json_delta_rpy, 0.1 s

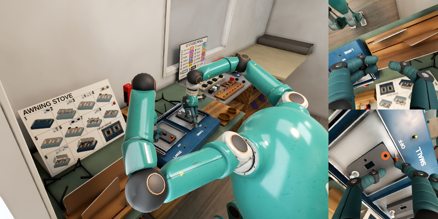R 466 5 97, 1 0 -100, -96 30 -1, 54, tips 0 -3 139, 12 33 150, -12 103 128. L 330 391 224, 0 0 -100, 25 97 0, 20, tips 0 19 129, 12 -18 131, -12 -18 131. Base. Camera -137 725 752, 62 -56 -55, -64 -76 5

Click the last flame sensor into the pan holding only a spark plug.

{"right": {"position": {"x": 0.7, "y": -1.0, "z": 1.8}, "grip": 0.42}}
